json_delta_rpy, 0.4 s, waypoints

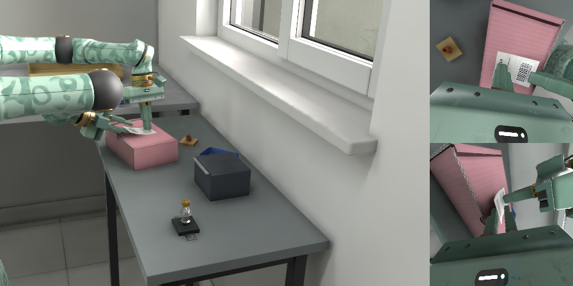R 526 118 852, 89 18 -42, 41 9 91, 14. L 591 136 844, 4 -21 -98, -98 -21 0, 0. Base. Camera 286 -1178 1345, 34 86 -38, 93 -36 4

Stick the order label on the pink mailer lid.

{"right": {"position": {"x": -18.8, "y": -4.1, "z": 3.9}}, "left": {"position": {"x": 0.6, "y": 0.2, "z": -3.0}}, "base": {"forward": 0.0, "left": 0.1, "turn_left": 0.0}}
